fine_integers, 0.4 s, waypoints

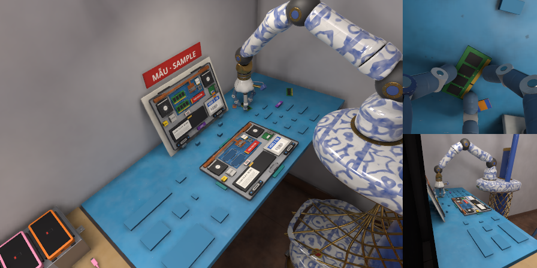R 605 -43 16, 0 0 -100, 30 95 0, 33, tips 0 -25 147, 20 13 147, -20 13 147. Base. Camera 4 794 775, 56 -49 -67, -74 -67 -12
60459,-4287,1550,4711,31045,21,3255,0,-2509,14712,2044,1261,14707,-2009,1259,14728,0,0,0

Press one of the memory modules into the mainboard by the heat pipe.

60428,-4271,1360,4719,31061,59,903,0,-1563,14481,1185,649,14372,-1219,721,14360,-1,10,0
